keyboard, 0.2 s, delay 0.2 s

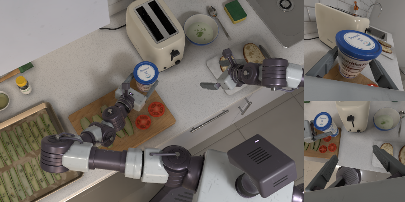R 263 1318 607, -43 82 37, 64 0 77, 104. L 21 1432 643, 51 22 83, 85 0 -52, 82. Camera 1551, 3 93 36, 100 -3 0

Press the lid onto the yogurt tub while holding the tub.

L> a36 f3 w32 q4 x6
